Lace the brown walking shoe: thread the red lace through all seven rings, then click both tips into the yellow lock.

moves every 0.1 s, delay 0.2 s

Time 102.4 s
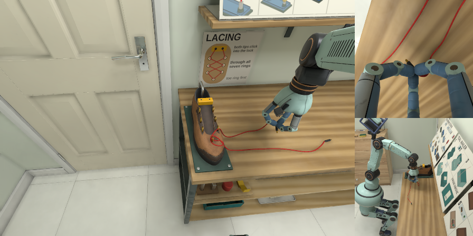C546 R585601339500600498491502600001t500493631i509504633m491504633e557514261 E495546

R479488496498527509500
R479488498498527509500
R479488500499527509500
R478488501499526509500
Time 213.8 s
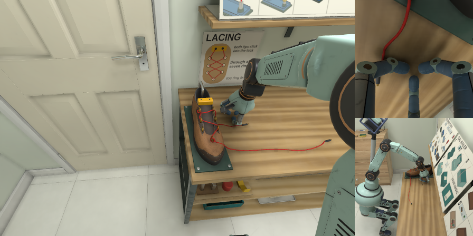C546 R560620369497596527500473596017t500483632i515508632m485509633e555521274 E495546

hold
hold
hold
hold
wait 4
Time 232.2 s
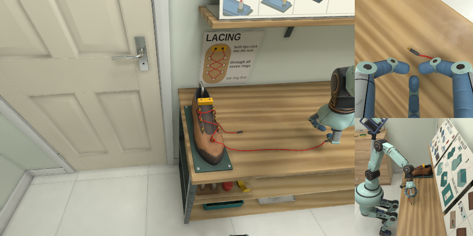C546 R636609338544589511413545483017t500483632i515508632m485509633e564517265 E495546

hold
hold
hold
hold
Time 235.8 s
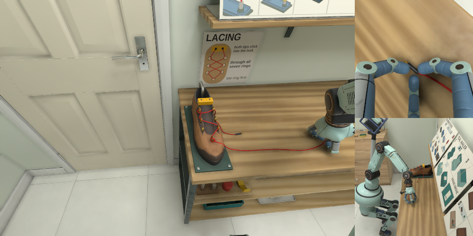C546 R641620338547587513415548477016t500483632i514508633m486508633e568519270 E495546

R501501500t500505500i495497500m505497500
Rt500504500i495497500m505497500
Rt500504500i495498500m505498500
Rt500504500i499500499m501500499
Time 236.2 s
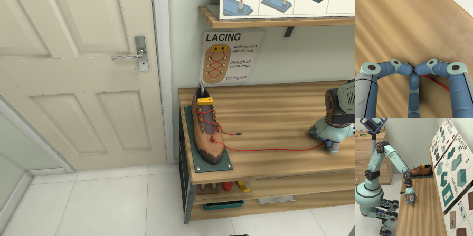C546 R641621338547588512415548477006t500489632i510505633m490505633e568519270 E495546

Rt500500499i498499498m502499498
Rt500501499i495498496m506498496
Ri494497496m506497496
hold
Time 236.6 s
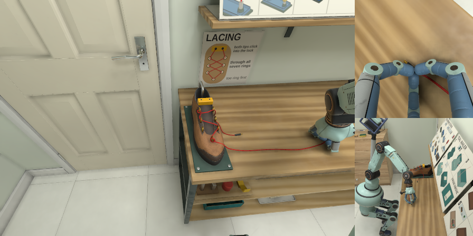C546 R641621338547587512416548477003t500491632i509505633m491505633e568519270 E495546

hold
hold
hold
hold
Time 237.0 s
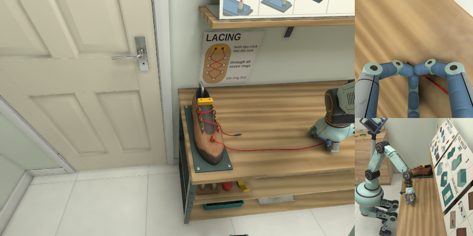C546 R641621338547587512416549477002t500492632i509504633m491504633e568519270 E495546

hold
hold
hold
hold
R500498500
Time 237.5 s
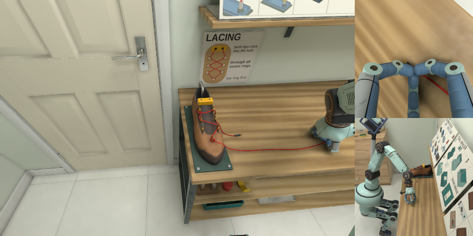C546 R641621338547587512416549477002t500492632i509504633m491504633e568519270 E495546

R500495500500501501500
R499492500500503501500
R496489500500507502500
R491486500500515506500
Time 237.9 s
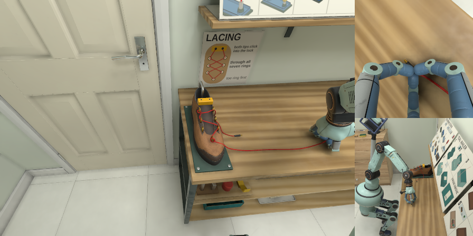C546 R641619338546588512415548478002t500491632i509504633m491504633e568519270 E495546

R487483500500523508500
R484484498501526509500
R481487496502527508500
R479489494503527507500
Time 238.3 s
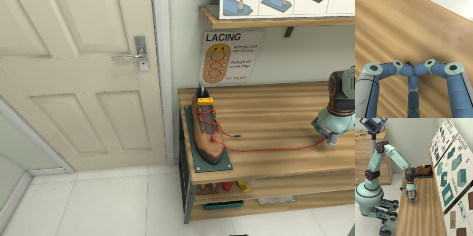C546 R637613337541591501409541501002t500492632i508504633m491504633e567519270 E495546

R477491492504527506500
R477492491505527506500
R476492490505527506500
R476492490505527506500
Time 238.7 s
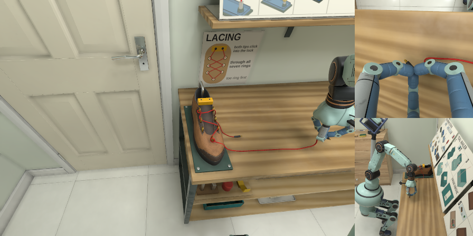C546 R627608334530595492414530540002t500492632i508504633m491504633e566519269 E495546

R476492490505527506500
R476493490505527506500
R476492490505527506500
R476492491505527506500
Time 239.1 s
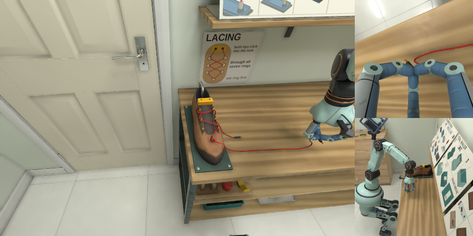C546 R616605329518598490435519573002t500492632i508504633m491504633e563516265 E495546

R476492491505527506500
R475492493504527506500
R474492494503527506500
R473491496501527506500
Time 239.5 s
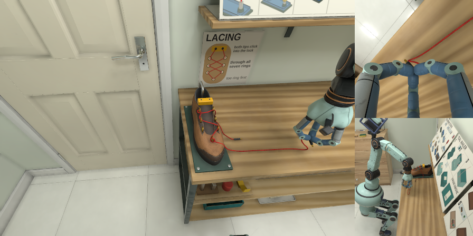C546 R606602325507600493469509595002t500492632i508504633m491504633e559513259 E495546

R472491497500528506500
R472491500499528506500
R471491502497527506500
R470490504496527506500
